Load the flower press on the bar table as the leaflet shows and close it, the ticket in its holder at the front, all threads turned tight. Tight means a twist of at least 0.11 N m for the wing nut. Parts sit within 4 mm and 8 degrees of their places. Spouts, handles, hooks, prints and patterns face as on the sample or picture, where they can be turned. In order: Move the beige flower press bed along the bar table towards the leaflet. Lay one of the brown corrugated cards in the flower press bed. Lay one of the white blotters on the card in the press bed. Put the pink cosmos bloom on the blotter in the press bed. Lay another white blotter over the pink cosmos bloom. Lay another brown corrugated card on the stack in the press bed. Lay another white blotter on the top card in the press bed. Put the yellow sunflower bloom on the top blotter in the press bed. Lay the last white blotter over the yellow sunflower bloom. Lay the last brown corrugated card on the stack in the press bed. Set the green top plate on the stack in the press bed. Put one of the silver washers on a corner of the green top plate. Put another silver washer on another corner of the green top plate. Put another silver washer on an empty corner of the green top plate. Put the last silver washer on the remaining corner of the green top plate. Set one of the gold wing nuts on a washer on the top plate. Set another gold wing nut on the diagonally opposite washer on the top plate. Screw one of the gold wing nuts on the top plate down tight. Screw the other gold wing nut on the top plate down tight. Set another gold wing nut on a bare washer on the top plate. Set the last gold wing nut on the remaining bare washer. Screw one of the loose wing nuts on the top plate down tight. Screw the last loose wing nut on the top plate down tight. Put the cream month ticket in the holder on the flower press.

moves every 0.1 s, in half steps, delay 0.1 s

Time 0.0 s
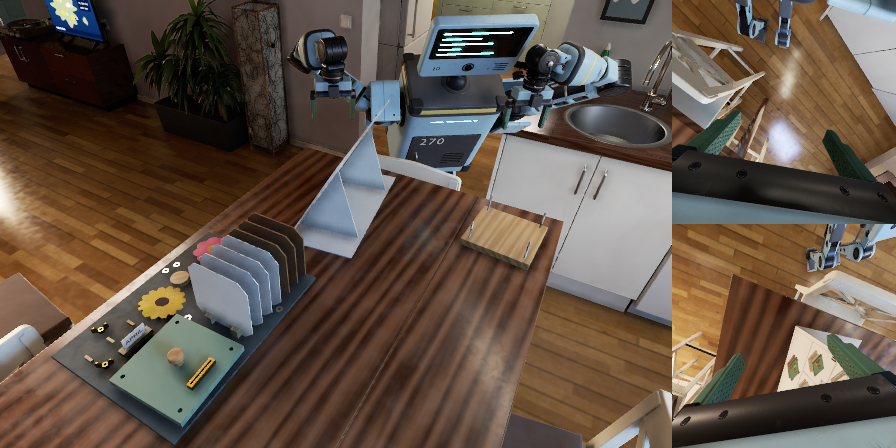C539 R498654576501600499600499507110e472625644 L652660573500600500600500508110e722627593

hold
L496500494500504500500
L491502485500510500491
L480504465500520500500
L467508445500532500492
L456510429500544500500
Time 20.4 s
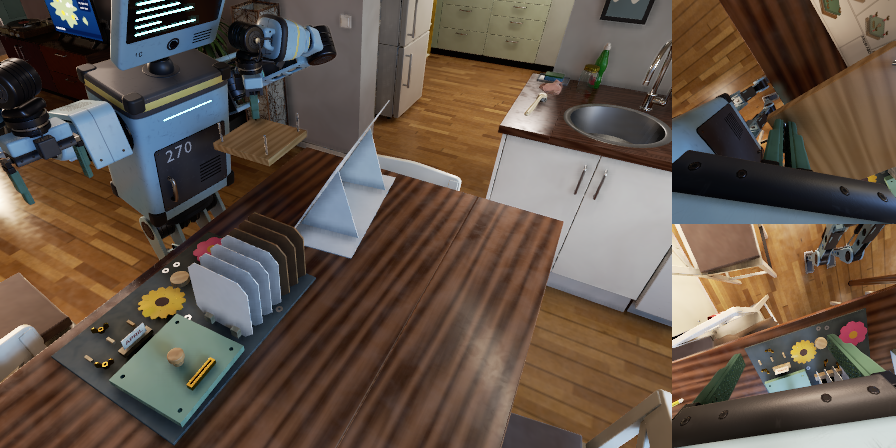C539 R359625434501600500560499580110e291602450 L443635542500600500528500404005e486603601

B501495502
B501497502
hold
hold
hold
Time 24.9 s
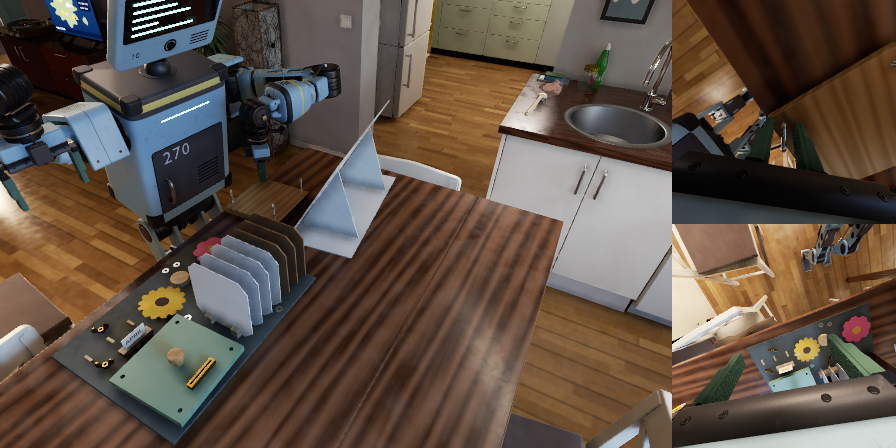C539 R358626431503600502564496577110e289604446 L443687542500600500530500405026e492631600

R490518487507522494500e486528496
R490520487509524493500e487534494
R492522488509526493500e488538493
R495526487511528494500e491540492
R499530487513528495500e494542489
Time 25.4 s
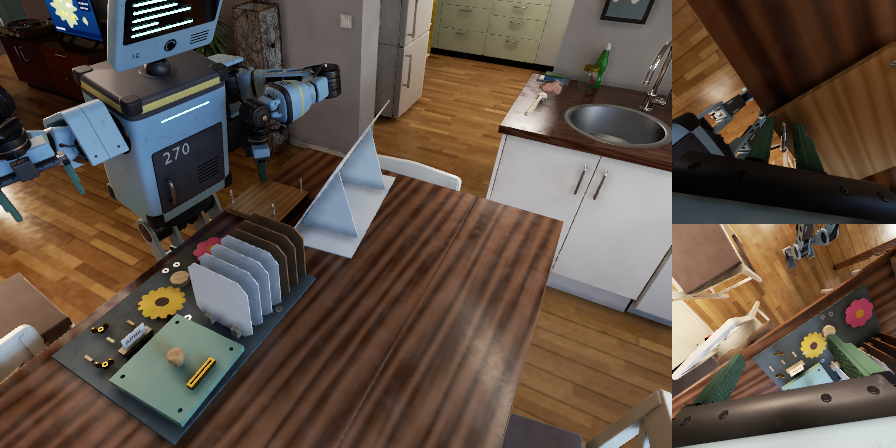C539 R356631427510599508579487561110e286613445 L443687542500600500530500405026e492631600

R505534489515528496500e499544487 L500500500
R508532491515528496500e502548486
R517536492515528496500e507548483
R522534494514528497500e512544483
R529534497515528500500e519542480
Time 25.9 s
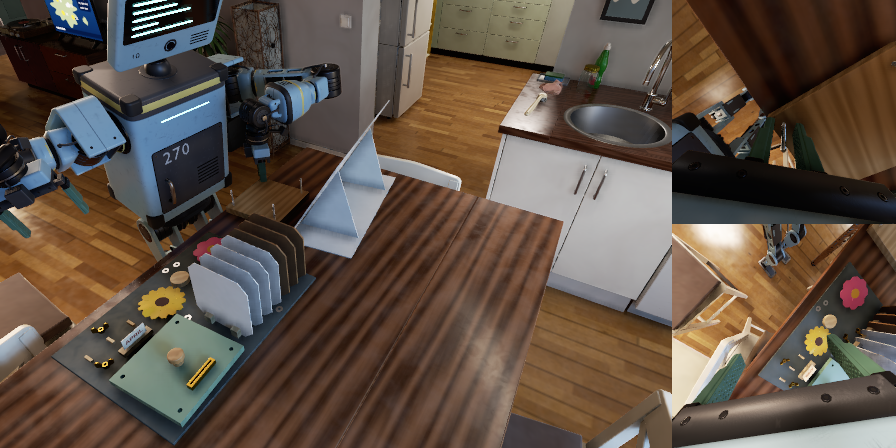C539 R358640424518597518591476535110e286625441 L443687542500600500530500405026e492631600

R537534500517526501500e529542473
R542528503516524503500e534542476
R548524505514522504500e542530472
R553522509512520507500e543524475
R555516513509520508500e548518475
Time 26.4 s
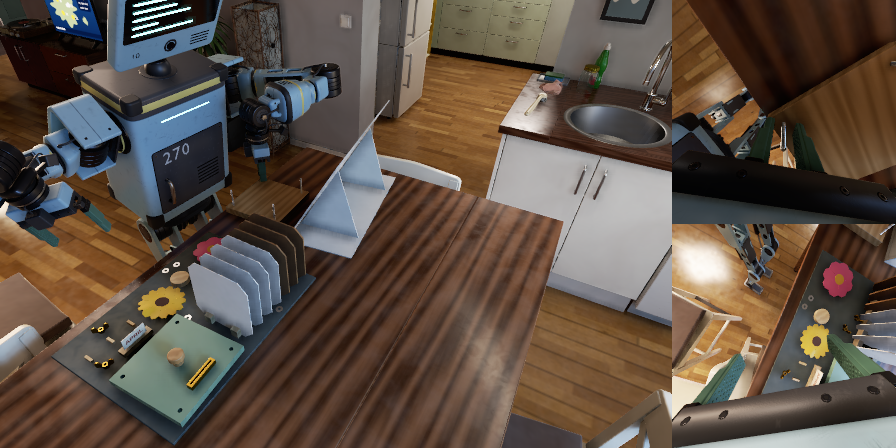C539 R368649425522594528596475508110e294636435 L443687542500600500530500405026e492631600

R557514514507520509500e551512476
R558510516504518511500e555504478
R557502520502518512500e556494481
R555502519501518513500e558490481
R553498518497516512500e552482485
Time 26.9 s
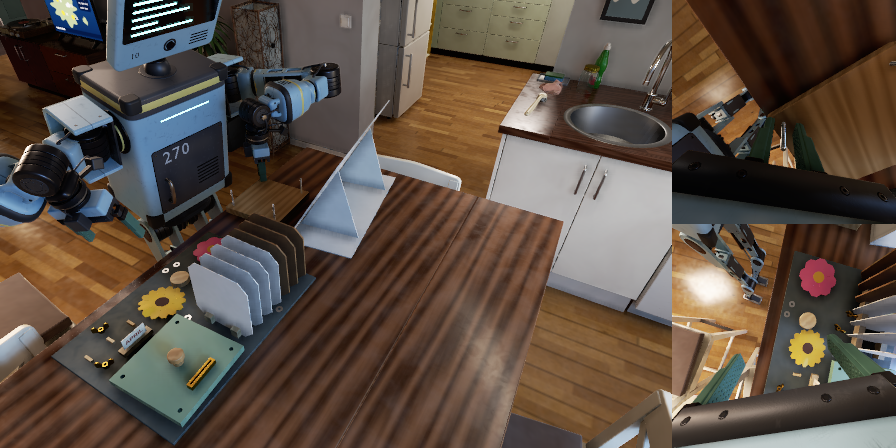C539 R384652429518594529598485489110e309638428 L443687542500600500530500405026e492631600

R549494519494516513500e549476488
R544490519492516514500e550470491
R540490517490518513500e546470494
R535488515489518511500e538468497
R531488513487516510500e535466500
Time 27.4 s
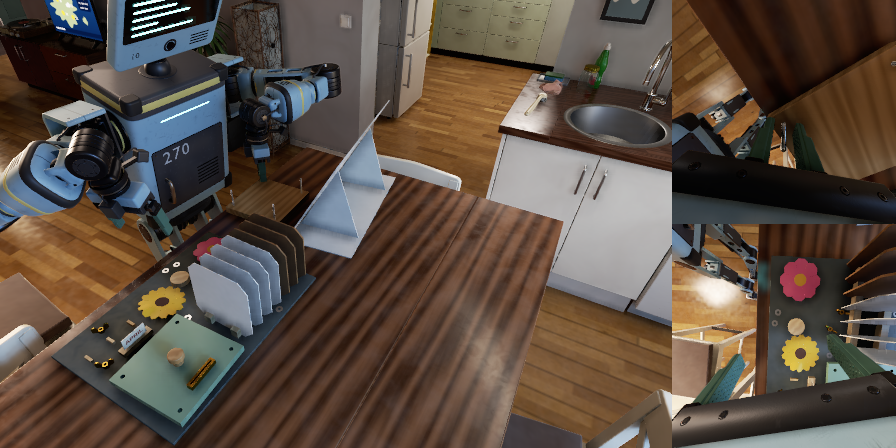C539 R397650434509597522596497474110e323632425 L443687542500600500530500405026e492631600

R528488512487516510500e532466501
R523486508488514508500e527466503
R519490506489514506500e524470504
R515488504487512505500e517470505
R512490503489512504500e517474505
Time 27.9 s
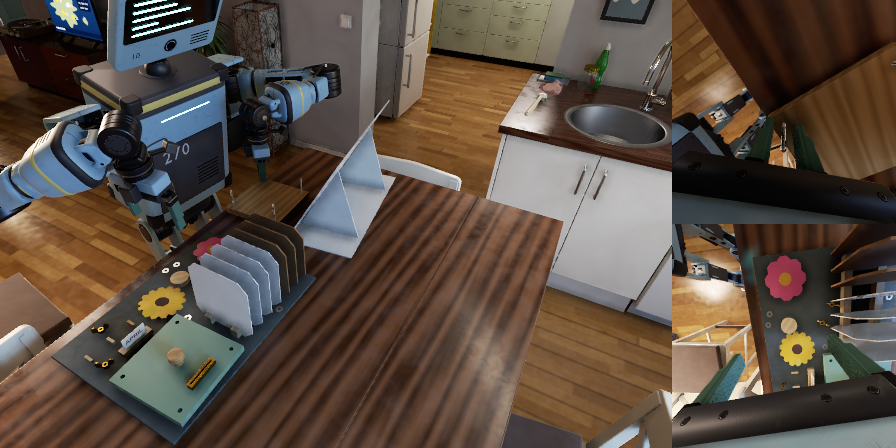C539 R404647437503600509591501459110e331622426 L443687542500600500530500405026e492631600

R509492504492510503500e511478505
R507492503492508503500e509482504
R506494501495504502500e509486504
R504498500497502501500
R500498500498502499500
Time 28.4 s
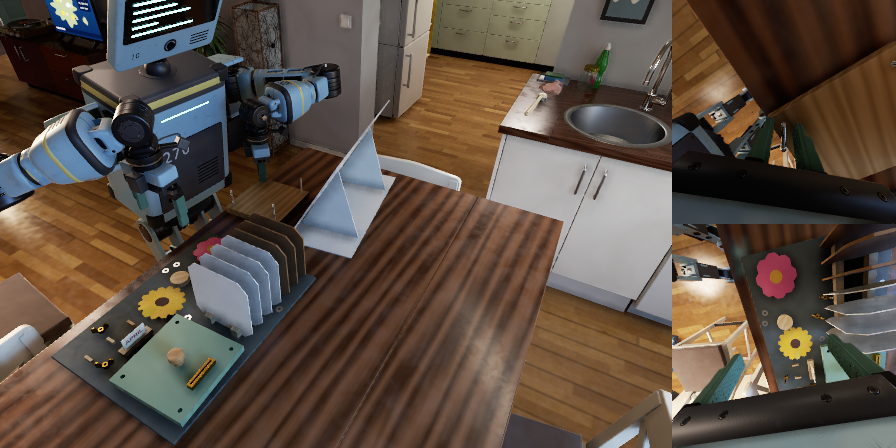C539 R407644438500600501588500452110e335617427 L443687542500600500530500405026e492631600

hold
hold
R511500500500506500496 L500486500
R523502503500516500485e518486503 L500470500
R543504505500532500500e534482506 L502448501
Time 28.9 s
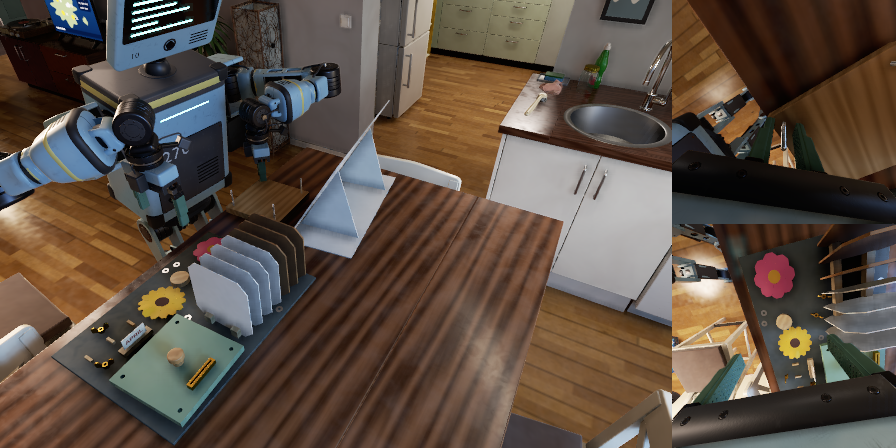C539 R408644438500600500586500450110e336616427 L443686542500600500530500405026e492630600

R562506507500546500483e555484508 L501428503
R579506508500558500500e568482514 L509416510500502500500
R587512509500566500482 L518422523500506500500
R594508510500568500500 L537436542500514500500
R596510510500570500483 L550454561500520500503
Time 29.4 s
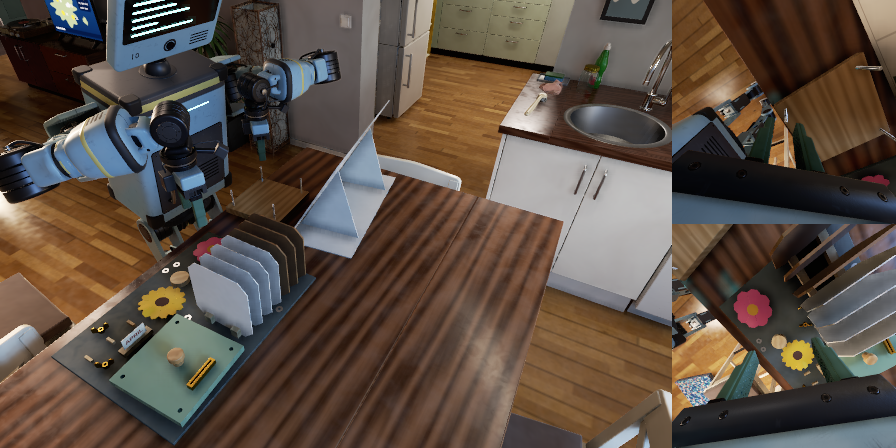C539 R426646439500600500555500416064e351611430 L445667544500600500528500404026e491620605

R595510512498570499500 L556462572500522500500
R593508511498570499483 L559464575501522498500
R594508510499570497500 L559464575501522498500e480506598
R592510509501568498487 L560464573501524498500e475508594
R582508507500562500500 L560464573501524498500e473512584
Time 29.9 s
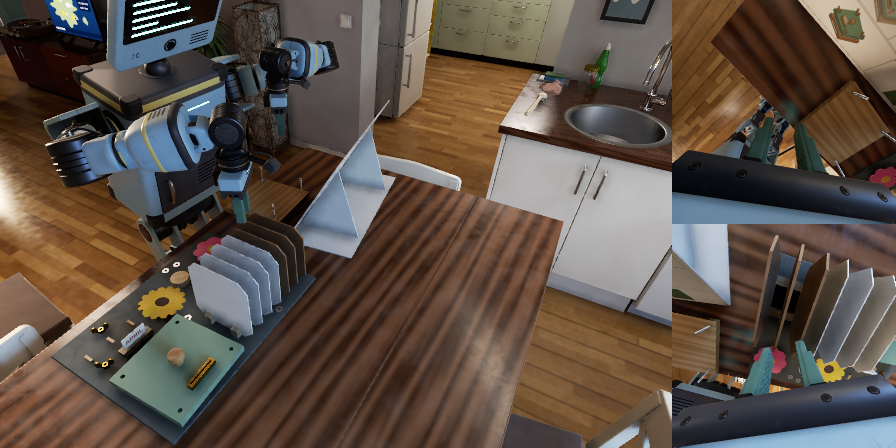C539 R452649442500600500491500400031e376610440 L460655563500600500508500400029e488622631

R571506507498552499496 L558466573500522500500e470512576
R548508505498536499500 L555466569500522500500
R527502503499522497500 L548468560499520497500
R511500500 L534478543501514498500
R503500499500502500500 L521488527501508498500
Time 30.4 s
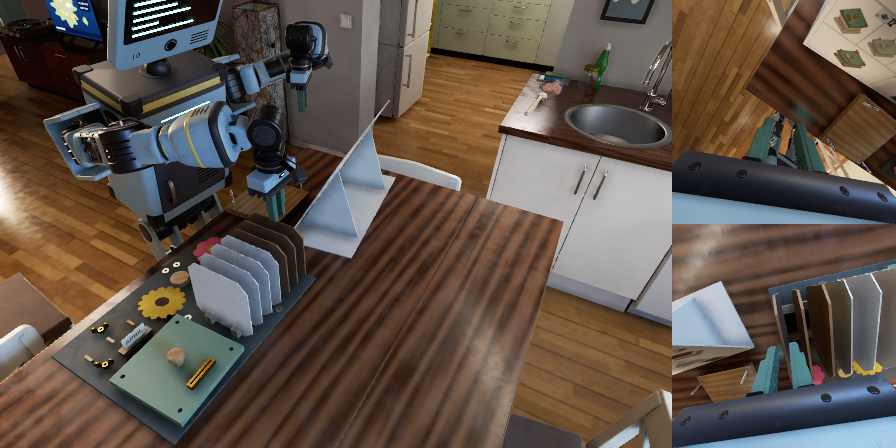C539 R468650444501600500450500413016e392611453 L475646583500600499487499401029e481625651

hold
L504498502
hold
hold
R495504502
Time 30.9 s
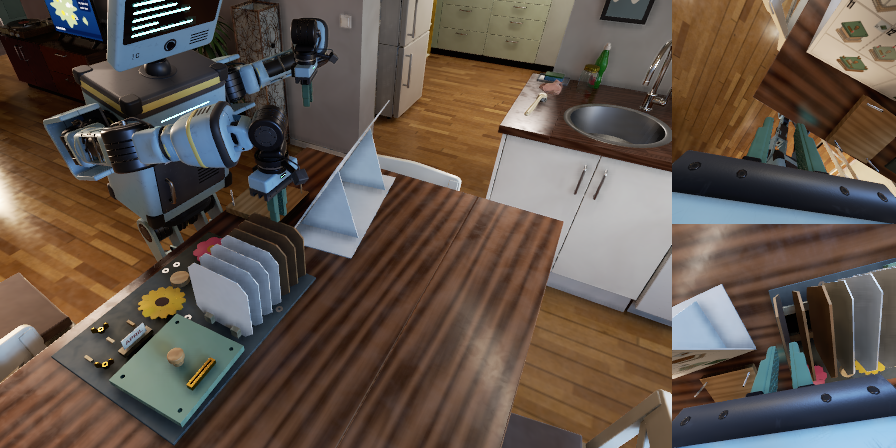C539 R468650444500600500450500414016e393611453 L478644586500600499484499401029e479626654

R491512505
R487524505500498500500
R486534507
R489532504
R496522500
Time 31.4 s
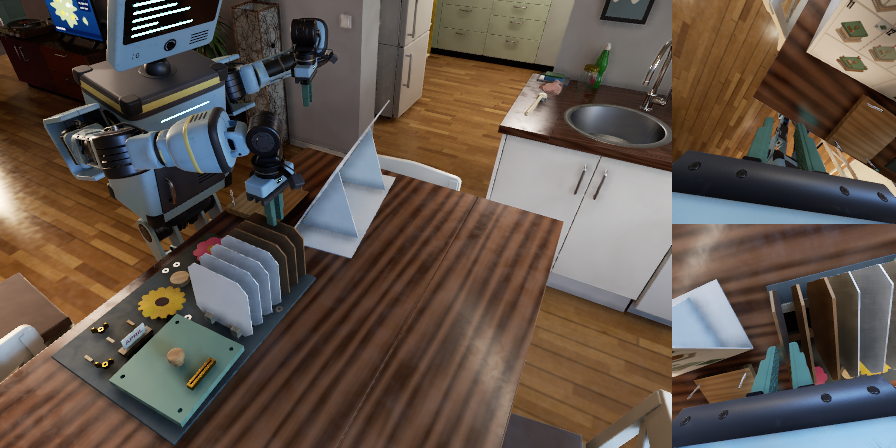C539 R466655445501600500450500413016e389612449 L478644586501600499484499401029e479626654

R499510502
hold
R500500500
R500500500500500500497
hold
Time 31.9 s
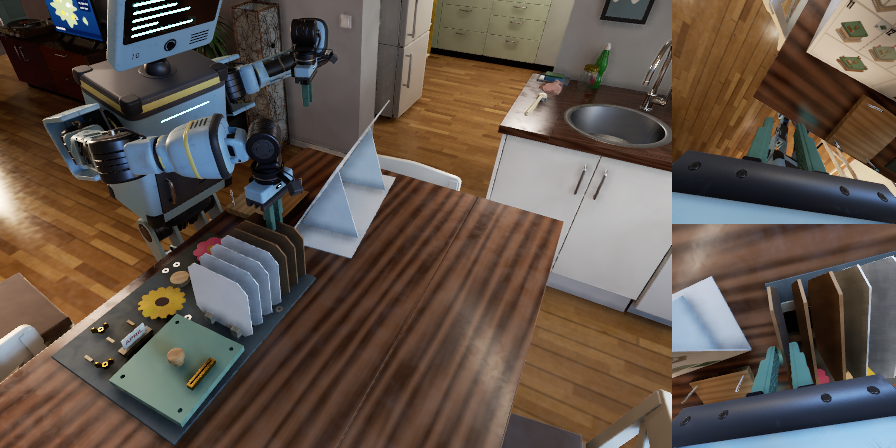C539 R465658445501600500450500413016e388614448 L478644586501600499484499401029e479626654

R500500500500500500497
hold
R500500500500500500497
hold
R500500500500500500497
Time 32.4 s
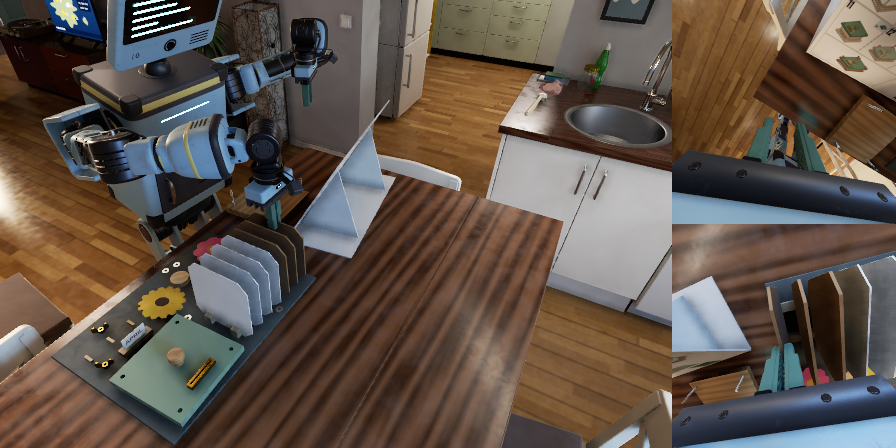C539 R465658445501600500450500413004e388614448 L478644586501600499484499401029e479626654

hold
hold
R500486500
R500466500
R500438500500500500508
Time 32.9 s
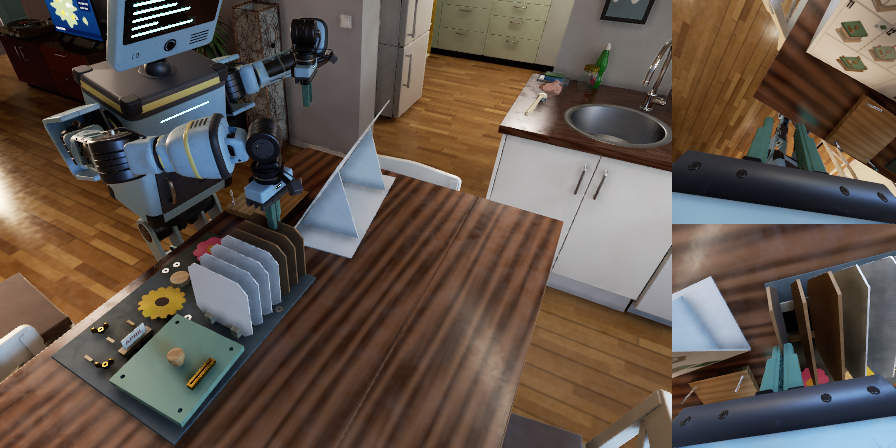C539 R465657445500600499450500413002e388613448 L478644586500600499484499401029e479626654

R498420506
R492416525506498496500
R483428545517498490500
R473448569529500484500e450482465
R464466589539498480500e431500447 Le497496503
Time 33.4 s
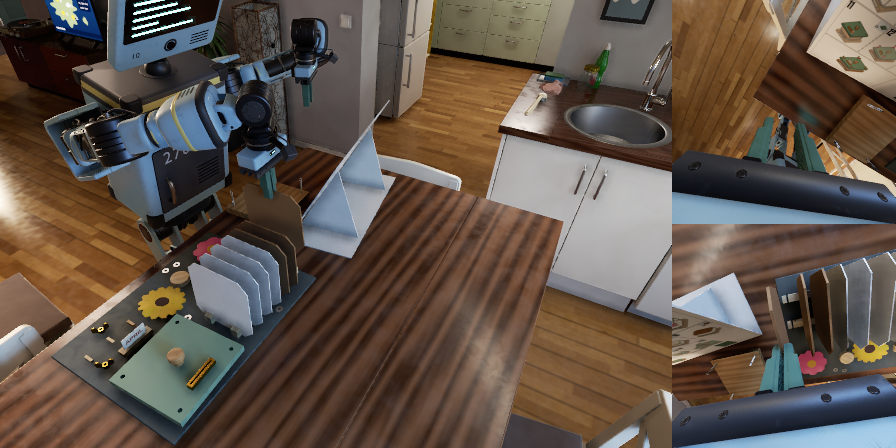C539 R463638451504600505451507413003e387605451 L478644586500600499484499401029e479626654

R457478601544498478500e427518441
R455484605544498478500
R457496606544498478500
R460508603545498476500
R463522591547498477500
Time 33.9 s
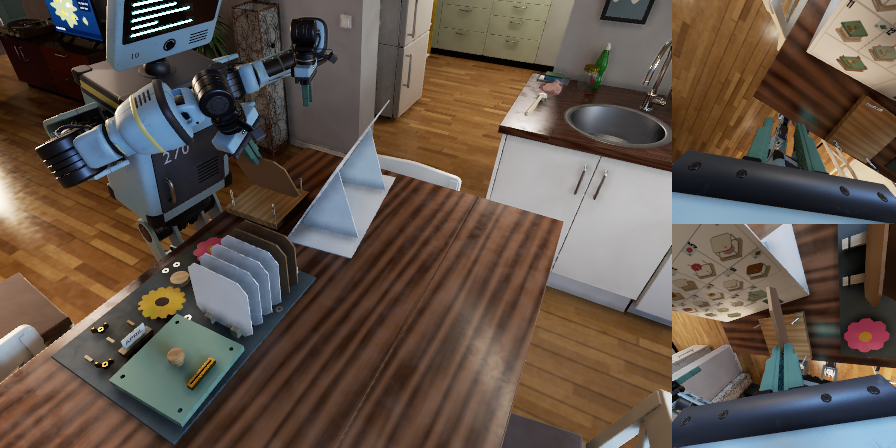C539 R453632477524588542458548423003e369610437 L478644586500600499484499401029e479625654

R468538580547498477500 L500500500
R472556571547498477500
R476570561544498478500
R482580547536498483500
R487580531523500488500
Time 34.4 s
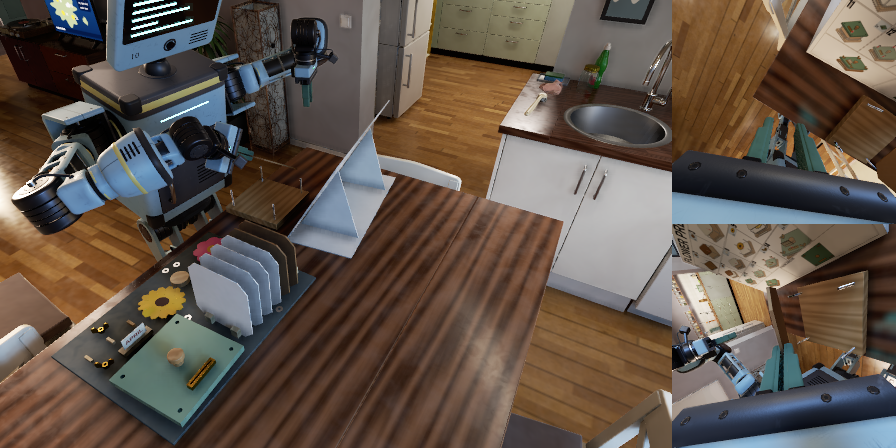C539 R445643499540556573475583450003e354631427 L478644586500600499484499401029e479625654

R493562517511500494500e482540497
R497542507
R499520502
R500508500
hold
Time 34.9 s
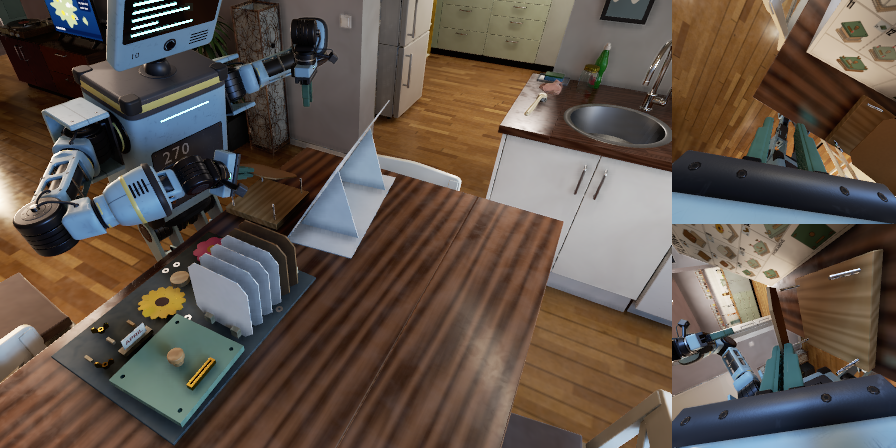C539 R443658503542545579480589460003e350642426 L478644586501600499484499401029e479625654

hold
R500510500
R501522503
R503540503
R504552506
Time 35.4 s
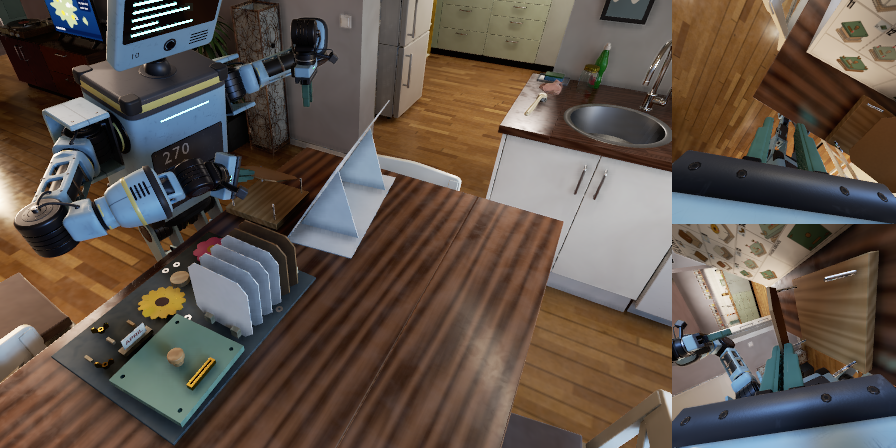C539 R443660503542545579480589459003e350643426 L478644586500600499484499401029e479625654

R504552506
R505542509
R504528511
R505518509500500500513
R504510506
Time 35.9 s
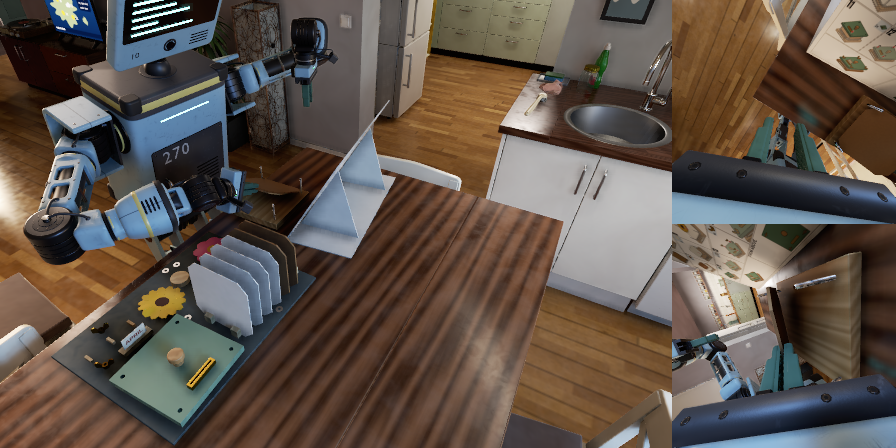C539 R444672505542545579480589459003e352649427 L478644586500600499484499401029e479625654

hold
hold
R498500499497500501500
R498502499489500506500
R499508497478500510500
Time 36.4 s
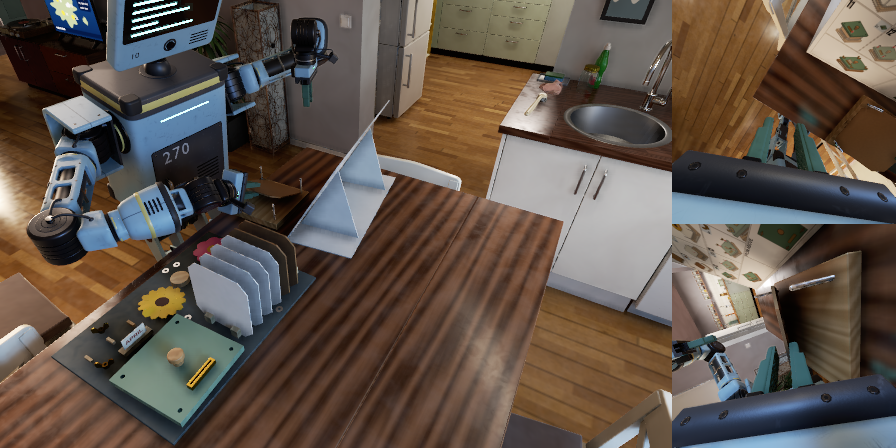C539 R444674506542546578479589459016e353650427 L478644586501600499484499401029e479625654

R497522492476500511500
R492536483480500511500
R491542481489500506500
R491540481495502502500
R493532486
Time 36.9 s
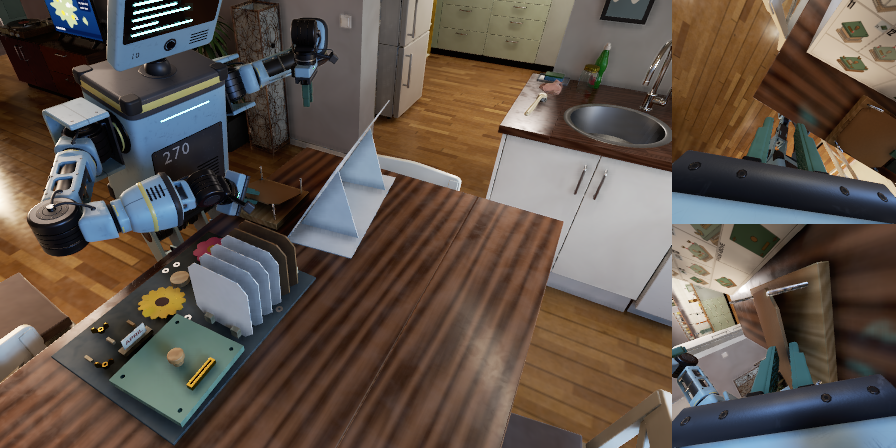C539 R443680503537562569472578445016e355644427 L478644586500600499484499401029e479625654

R493524491
R494514489
R493504486
R492500483
R492500483
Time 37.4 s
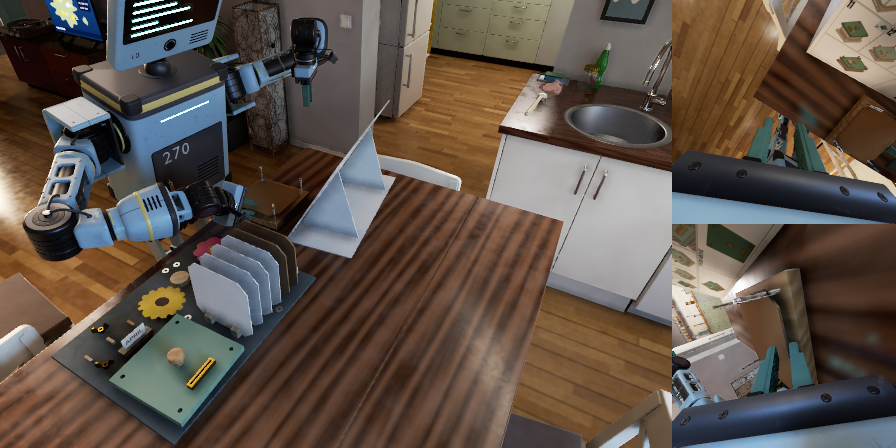C539 R441686500537563568471578444016e352646426 L478644586500600499484499401029e479625654

hold
hold
hold
hold
R500486500
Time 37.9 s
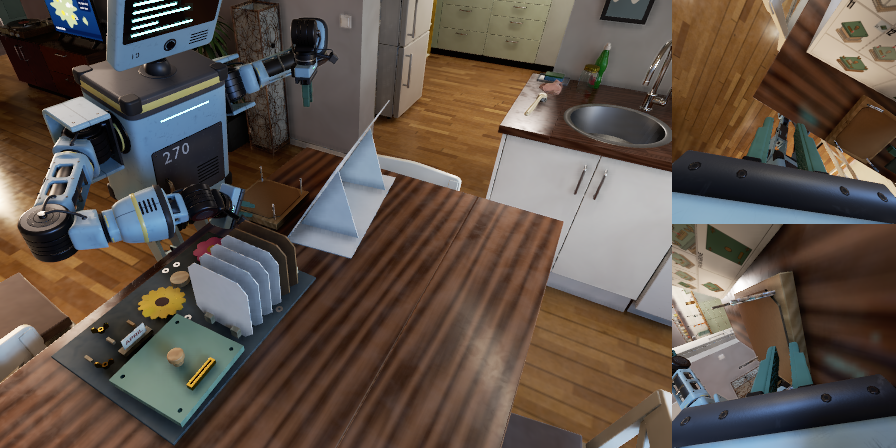C539 R440686498537563568471578444016e350647426 L478644586500600499484499401029e479625654

R501470498
R501446494e499470497
R504428486497500501500e499458497
R508420466489500506500e506448501
R511424444480500511500e514440504
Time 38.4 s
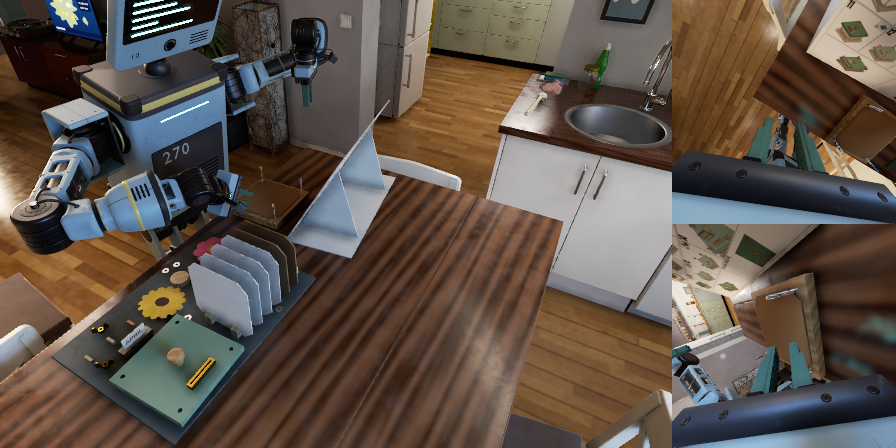C539 R440673495537564567471576443016e349641425 L478644586501600499484499401029e479625654

R515432430474502515500
R517440420471502516500
R519444415469502517500
R519450410466502518500
R519460406466502518500
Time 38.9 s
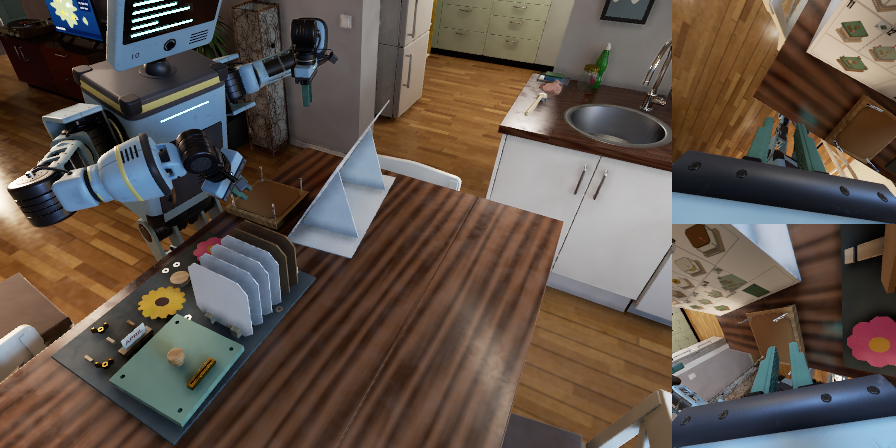C539 R445655474527584547460554426016e355625428 L478644586501600499484499401029e479625654

R521472400466502518500
R523482395466500518500
R522490392469500517500
R522498392471502516500
R523504395471502516500
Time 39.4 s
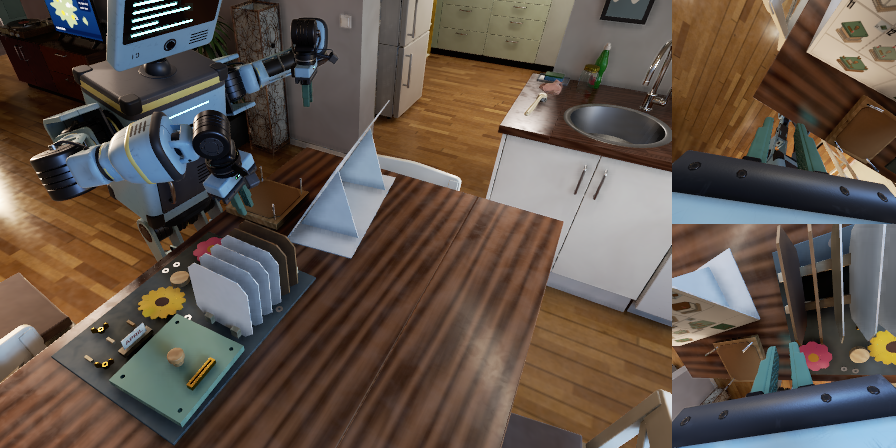C539 R450648446512597520452523415016e367614434 L478644586501600499484499401029e479625654

R523508401474502515500
R521512411477502512500
R515512435483500508500
R508510460489500504500
R504506480
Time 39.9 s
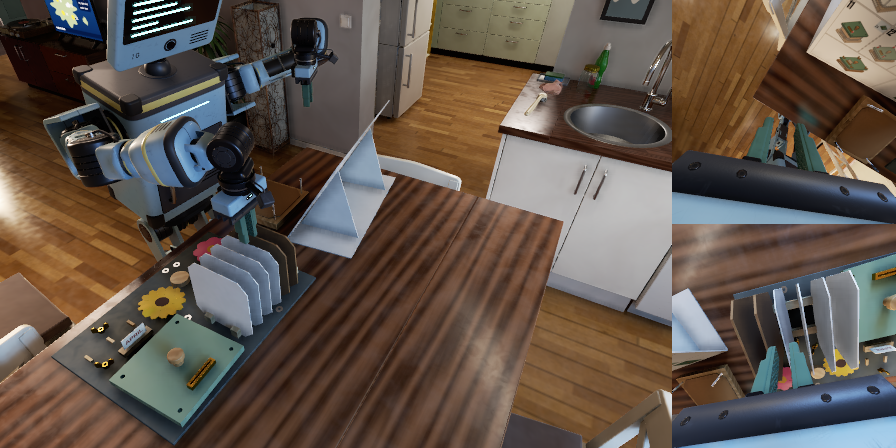C539 R455650424500600501450501414016e381612443 L478644586501600499484499401029e479625654

hold
hold
hold
hold
R498506506
R495514511
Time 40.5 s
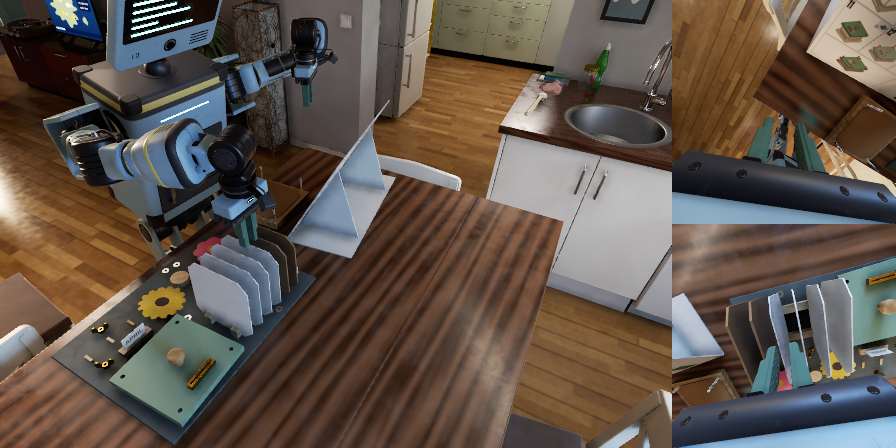C539 R455650422500600500450500414016e382612443 L478644586500600499484499401029e479625654

R494526513
R493534510
R495530507498500499500
R498520504
R499510502
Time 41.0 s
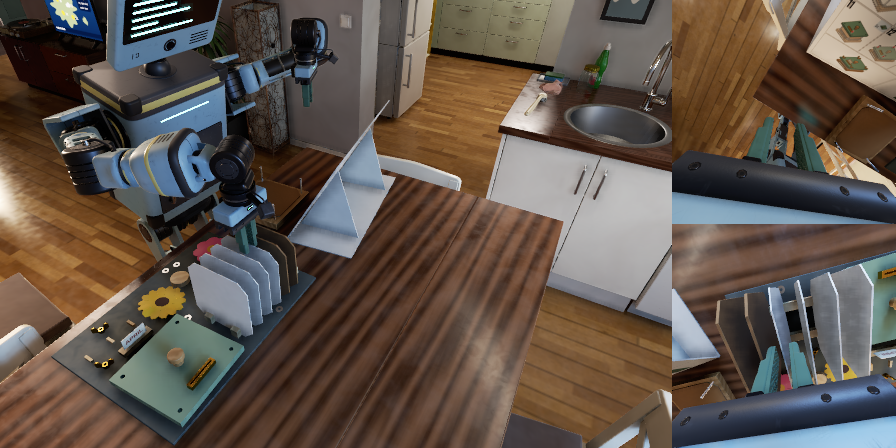C539 R453657425501600499450499414016e378615440 L478644586500600499484499401029e479625654

hold
hold
R500500500502500501497
hold
R500500500500500500497
hold
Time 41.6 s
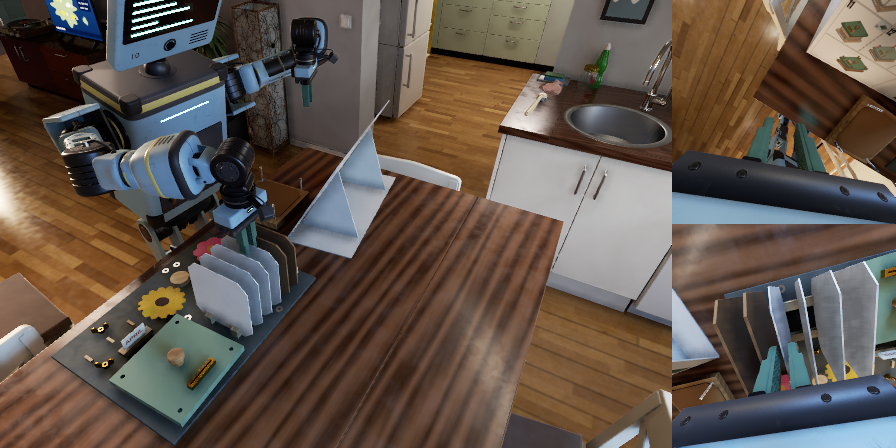C539 R453658425500600500450500414013e378616439 L478644586500600499484499401029e479625654

R500500500500500500497
hold
R500500500500500500497
hold
hold
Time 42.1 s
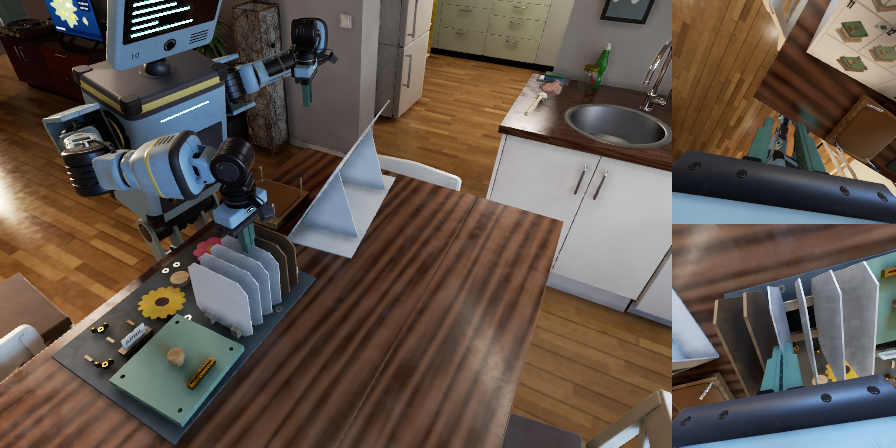C539 R453658425500600499450500414001e378616439 L478644586500600499484499401029e479625654

hold
R500486500
R500468500500500500508
R494440504
R481418509501502503500e496456514
